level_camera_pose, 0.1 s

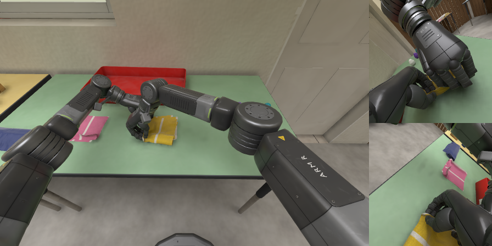R -168 488 374, 14 99 -5, -99 15 2, 2, tips 14 40 123, 21 56 125, 4 56 125, -13 55 122, -28 56 109. L -169 488 469, 30 95 -6, -95 30 1, 2, tips 16 -40 123, 21 -56 125, 4 -57 125, -13 -54 121, -28 -57 110. Base. Head 0 40. Camera 512, 0 74 68, 100 0 0
R458622343514599495401515502002t500500500i500500500m500500500r500500500l500500500 L458622367530595494405530501002t500500500i500500500m500500500r500500500l500500500 B500500500 E500500

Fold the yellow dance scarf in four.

R457622343514599495401515501015t502492501i500504500m500504500r500506499l500506500 L457621367530595494405530501015t499509501i500495500m500496500r500494500l500494500
